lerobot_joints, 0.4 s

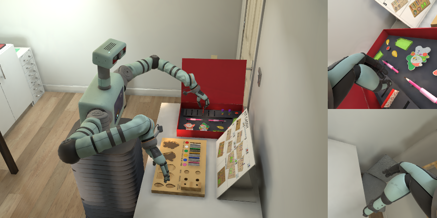R joints 97 115 -72 120 -137 109 -138, 400 -472 350, 0 0 -100, 64 -77 0, 81, tips 13 -10 103, 18 89 104, 3 90 105. L joints 51 75 -51 102 78 -57 45, 548 317 108, 1 0 -100, -97 25 -1, 13, tips 13 -27 104, 18 -52 105, 4 -52 105. Torso joints 246. Base. Camera 562 -1288 1266, -13 80 -59, 99 14 -4
{"right_j1.pos": 97.1, "right_j2.pos": 114.8, "right_j3.pos": -72.2, "right_j4.pos": 120.2, "right_j5.pos": -136.5, "right_j6.pos": 109.3, "right_j7.pos": -138.2, "right_grip.pos": 100, "right_thumb_x.pos": 12.6, "right_thumb_y.pos": -10.3, "right_thumb_z.pos": 103.3, "right_index_x.pos": 17.8, "right_index_y.pos": 89.0, "right_index_z.pos": 104.3, "right_middle_x.pos": 3.4, "right_middle_y.pos": 89.6, "right_middle_z.pos": 105.3, "left_j1.pos": 50.9, "left_j2.pos": 75.2, "left_j3.pos": -50.6, "left_j4.pos": 101.9, "left_j5.pos": 78.5, "left_j6.pos": -56.6, "left_j7.pos": 44.9, "left_grip.pos": 16, "left_thumb_x.pos": 12.7, "left_thumb_y.pos": -26.7, "left_thumb_z.pos": 104.1, "left_index_x.pos": 18.0, "left_index_y.pos": -52.2, "left_index_z.pos": 105.4, "left_middle_x.pos": 3.9, "left_middle_y.pos": -52.1, "left_middle_z.pos": 105.1, "t1.pos": 246.0, "forward.pos": 0.0, "left.pos": 0.0, "turn_left.pos": 0.0}

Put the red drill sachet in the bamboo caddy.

{"right_j1.pos": 97.1, "right_j2.pos": 114.8, "right_j3.pos": -72.2, "right_j4.pos": 120.2, "right_j5.pos": -136.5, "right_j6.pos": 109.3, "right_j7.pos": -138.2, "right_grip.pos": 100, "right_thumb_x.pos": 12.6, "right_thumb_y.pos": -10.3, "right_thumb_z.pos": 103.3, "right_index_x.pos": 17.8, "right_index_y.pos": 89.0, "right_index_z.pos": 104.3, "right_middle_x.pos": 3.4, "right_middle_y.pos": 89.6, "right_middle_z.pos": 105.3, "left_j1.pos": 47.8, "left_j2.pos": 76.3, "left_j3.pos": -50.2, "left_j4.pos": 98.1, "left_j5.pos": 72.6, "left_j6.pos": -56.9, "left_j7.pos": 56.5, "left_grip.pos": 16, "left_thumb_x.pos": 12.8, "left_thumb_y.pos": -26.6, "left_thumb_z.pos": 104.1, "left_index_x.pos": 18.0, "left_index_y.pos": -51.9, "left_index_z.pos": 105.3, "left_middle_x.pos": 3.9, "left_middle_y.pos": -52.2, "left_middle_z.pos": 105.0, "t1.pos": 245.9, "forward.pos": 0.0, "left.pos": 0.1, "turn_left.pos": 0.0}
